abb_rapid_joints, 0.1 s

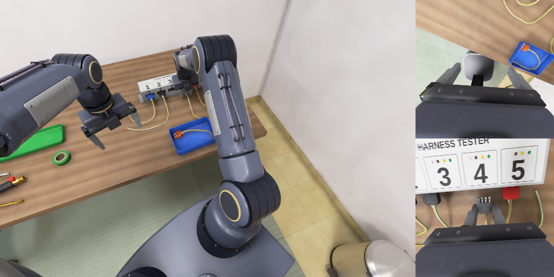R joints 12 54 -16 63 -7 44 1, 629 -414 858, 21 -7 -97, -31 -95 0, 31. L joints -43 41 -6 80 -12 72 43, 444 -54 1052, 0 0 -100, 0 -100 0, 110. Torso joints 527. Base. Head -40 57. Camera 30 -47 1530, 41 -35 -84, -65 -76 0
T_ROB_R: MoveAbsJ [11.6,53.9,-16.0,63.3,-7.4,43.8,1.4], vmax, fine, tool0;
T_ROB_R: g_MoveTo 31.5;
T_ROB_L: MoveAbsJ [-42.7,40.7,-6.1,80.2,-12.5,72.1,42.9], vmax, fine, tool0;
T_ROB_L: g_MoveTo 110.0;
Set_torso [527.0];
Set_base [0.0,0.0,0.0];
Set_head [-40.2,57.2];

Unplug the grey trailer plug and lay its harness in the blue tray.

T_ROB_R: MoveAbsJ [10.7,51.0,-16.5,69.4,-7.8,41.5,1.9], vmax, fine, tool0;
T_ROB_R: g_MoveTo 15.4;
T_ROB_L: MoveAbsJ [-42.7,40.9,-6.1,80.0,-12.4,72.2,42.8], vmax, fine, tool0;
Set_base [-1.0,0.3,0.0];
